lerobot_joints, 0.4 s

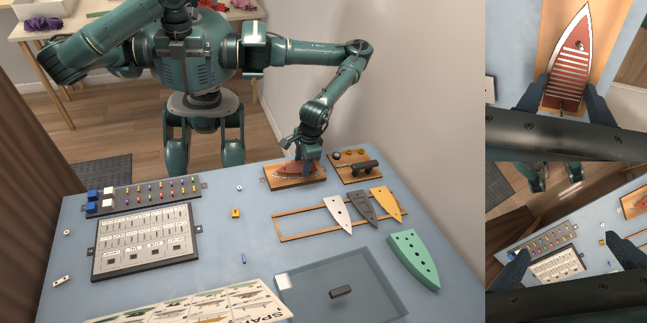R joints 109 2 -61 97 -65 116 -75, 286 38 339, 0 0 -100, 0 100 0, 110. L joints 96 91 -105 127 85 -83 -38, 315 378 48, 0 0 -100, -96 -27 0, 55. Torso joints 372. Base. Camera 931 204 743, -67 -2 -74, -3 100 0
{"right_j1.pos": 109.4, "right_j2.pos": 2.3, "right_j3.pos": -60.6, "right_j4.pos": 96.8, "right_j5.pos": -64.7, "right_j6.pos": 115.5, "right_j7.pos": -74.5, "right_grip.pos": 100, "left_j1.pos": 96.1, "left_j2.pos": 90.9, "left_j3.pos": -104.8, "left_j4.pos": 127.2, "left_j5.pos": 84.6, "left_j6.pos": -83.3, "left_j7.pos": -37.9, "left_grip.pos": 50, "t1.pos": 372.1, "forward.pos": 0.0, "left.pos": 0.0, "turn_left.pos": 0.0}

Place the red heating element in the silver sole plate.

{"right_j1.pos": 109.4, "right_j2.pos": 2.3, "right_j3.pos": -60.6, "right_j4.pos": 96.8, "right_j5.pos": -64.7, "right_j6.pos": 115.5, "right_j7.pos": -74.5, "right_grip.pos": 100, "left_j1.pos": 94.3, "left_j2.pos": 90.4, "left_j3.pos": -106.0, "left_j4.pos": 126.7, "left_j5.pos": 82.9, "left_j6.pos": -80.9, "left_j7.pos": -37.7, "left_grip.pos": 64, "t1.pos": 372.1, "forward.pos": -0.2, "left.pos": -0.3, "turn_left.pos": 0.0}
